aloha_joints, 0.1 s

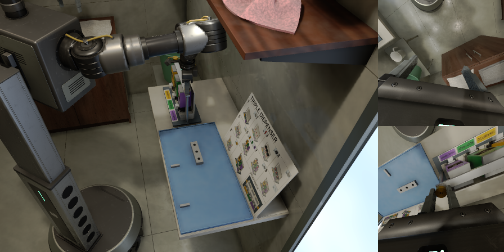R joints 99 52 -120 109 -67 -2 -154, 463 -380 1066, -1 0 -100, 87 49 -1, 26. L joints 125 36 -126 98 -73 25 147, 540 330 1261, 0 0 -100, 0 100 0, 110. Torso joints 935. Camera -493 -888 1941, 62 32 -72, 47 -88 1
[2.182, 0.637, -2.199, 1.711, -1.270, 0.443, 2.558, 1.00, 1.735, 0.901, -2.102, 1.910, -1.166, -0.030, -2.685, 0.24, 0.935]

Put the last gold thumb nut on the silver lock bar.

[2.182, 0.636, -2.199, 1.711, -1.270, 0.443, 2.559, 1.00, 1.725, 0.901, -2.104, 1.905, -1.159, -0.036, -2.688, 0.14, 0.934]
